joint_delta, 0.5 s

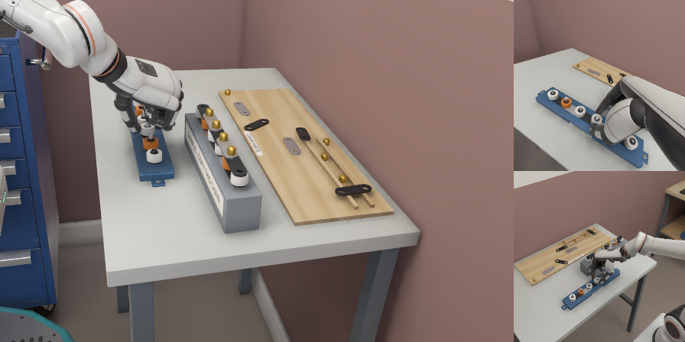R joints 12 -18 138 41 45 -64, 480 70 901, -1 36 -93, 98 17 5, 11, tips 21 44 176, 22 90 178, 9 63 94, -14 59 84, -30 57 76. Torso joints 364. Base. Camera 373 -928 1392, 28 81 -51, 96 -28 8

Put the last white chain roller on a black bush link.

R499504505513491490489t500504499i500495499m500500501r500500501l501500500 B500500500
